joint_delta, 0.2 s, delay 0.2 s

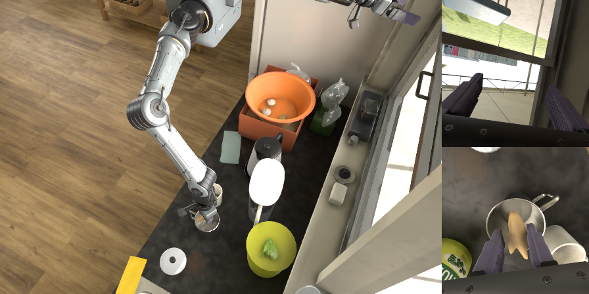R joints 72 79 -124 82 -38 3 32, 297 -604 150, 0 0 -100, -89 45 0, 36. L joints 85 3 -61 82 8 -108 57, 670 25 796, 86 40 -32, -43 90 0, 94. Torso joints 758. Camera 574 -997 1326, -26 50 -82, 89 46 0

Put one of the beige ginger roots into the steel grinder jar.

R462466497468538511517490
